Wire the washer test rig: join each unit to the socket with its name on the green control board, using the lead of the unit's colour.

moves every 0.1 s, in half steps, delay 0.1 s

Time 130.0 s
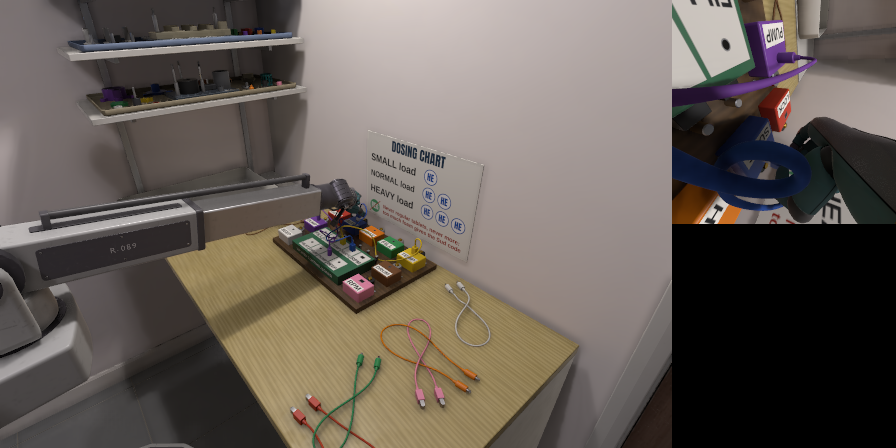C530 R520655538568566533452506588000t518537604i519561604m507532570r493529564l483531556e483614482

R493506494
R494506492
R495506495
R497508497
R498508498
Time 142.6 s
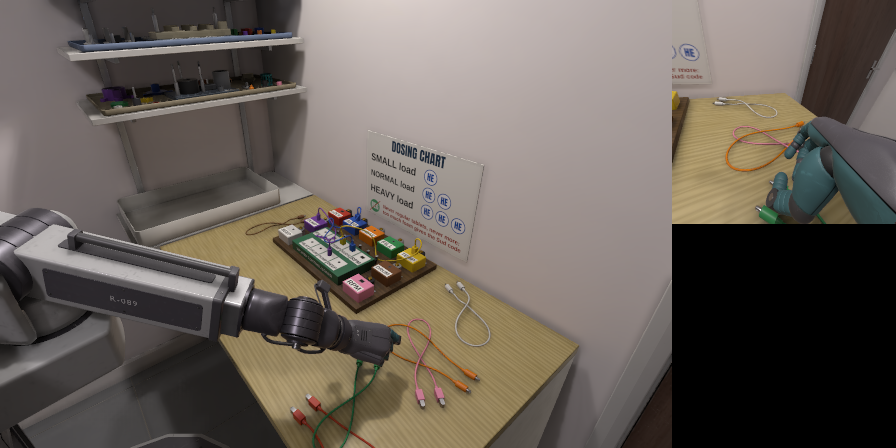C530 R520659390515586549598494481007t517529604i518566605m506536587r491531578l482532570e461613371

R501538480503508505500
R502534492
R502524498
R502514502
R502506502500500502500
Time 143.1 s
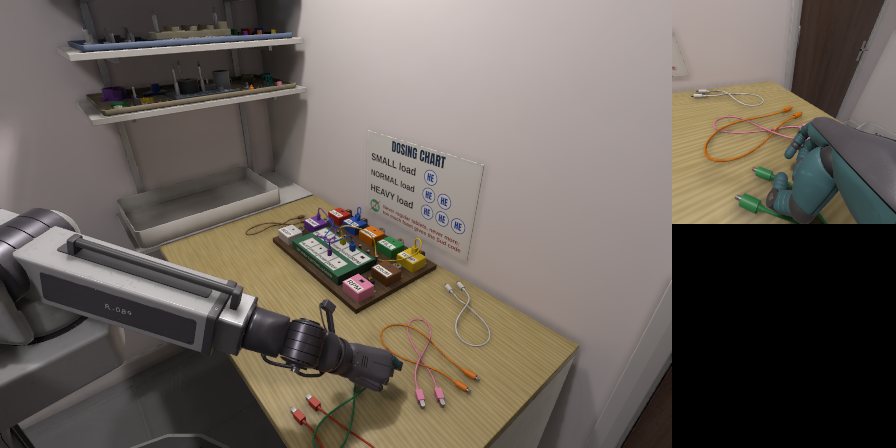C530 R520667384515585551597499474007t517529604i518566605m506536587r491531578l482532570e462619366

hold
hold
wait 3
R501500504
hold
hold
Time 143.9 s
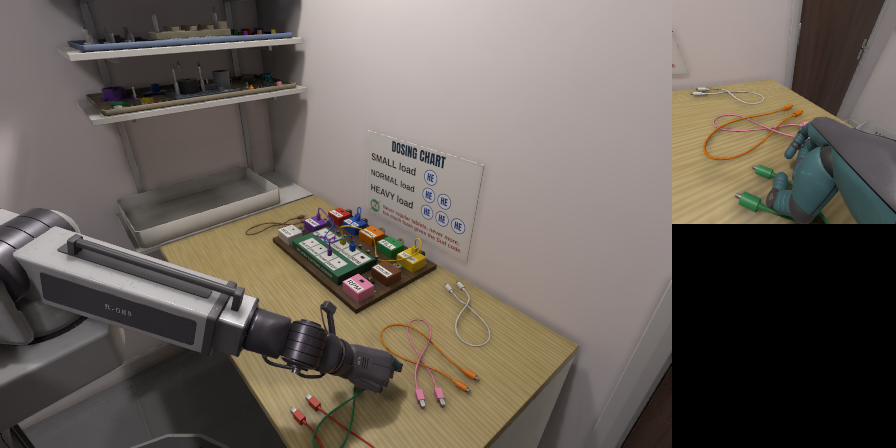C530 R520667384514585551597500474007t517529604i518566605m506536587r491531578l482532570e462619367

hold
R498506500t500503500i500496499
R497514495t501503499m500500499r500500499
R499520494500502500500t501510496i502490495m500499496r500499496l501500497
R499524496t500501500i500499500m500500499r500500499l500501500
R498526500t500503499i501495498r500500499
